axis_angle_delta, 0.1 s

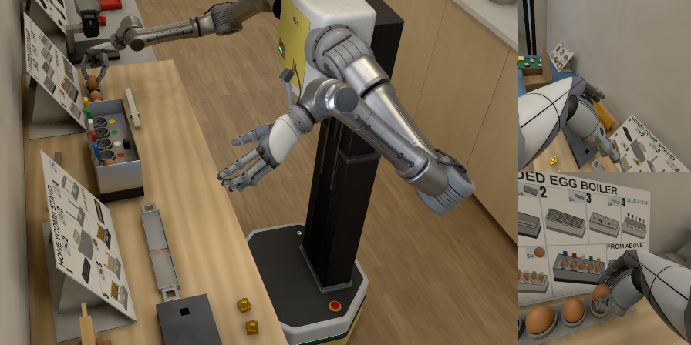R 658 -579 83, 31 36 -88, 84 -54 7, 28, tips 15 28 134, 25 70 135, 7 75 136, -11 44 62. L 428 476 495, 74 -36 -56, -41 -91 5, 104, tips 9 10 133, 25 -112 135, 6 -113 135, -11 -113 131. Base. Camera 694 1385 1267, -26 -72 -65, -95 29 6

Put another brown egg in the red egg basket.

right position: 0.0 0.2 5.3; rotation: -0.12 0.07 -0.99 10.6; gripper: 1.3; thumb: 0.1 1.2 -0.3; index: -0.1 -0.5 -0.2; middle: 0.0 -0.8 -0.2; ring: 0.0 0.1 -0.1
left position: -0.1 0.0 0.0; rotation: -0.43 -0.89 0.15 0.1
base: 0.0 0.0 0.0
